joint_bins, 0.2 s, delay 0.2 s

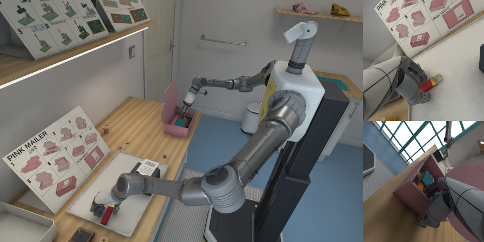R joints 17 53 -22 105 83 -63 -69, 583 -319 38, 31 3 -95, 2 100 4, 56, tips 13 15 134, 25 87 135, 6 87 135, -11 87 131. L joints 39 69 -67 82 45 -31 55, 680 539 22, 0 0 -100, -99 -15 0, 38, tips 14 -23 134, 25 -78 135, 7 -78 135, -11 -78 131. Torso joints 820. Base. Camera 293 1006 851, 19 -81 -55, -96 -27 7

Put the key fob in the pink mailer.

128 128 128 128 128 128 128 140 128 128 128 128 128 128 128 128 128 128 128 128 128 128 128 128 128 128 128 84 128 125 128 128 131 128 128 130 128 128 130 128 128 128 128 128
